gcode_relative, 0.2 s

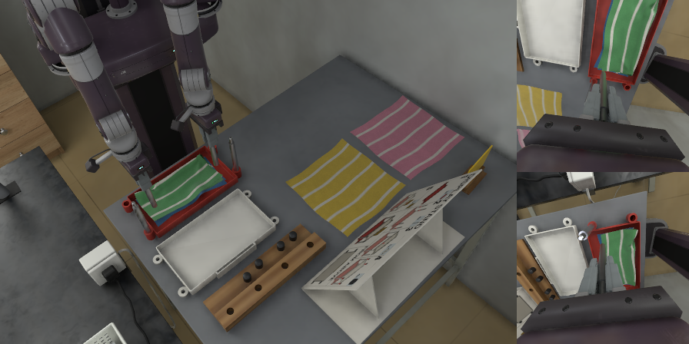R 381 -189 189, 1 1 -100, -99 -12 -1, 15. L 355 25 188, 1 0 -100, -99 -13 -1, 15. Base. Camera 1157 -249 1122, -54 27 -80, 54 84 -8

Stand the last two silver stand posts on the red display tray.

T1 G91 G1 X-34.3 Y-22.5 Z-3.5 A0.0 B0.0 C0.0 S0.0
T2 G91 G1 X-38.0 Y12.9 Z-3.4 A0.0 B0.0 C0.0 S0.0
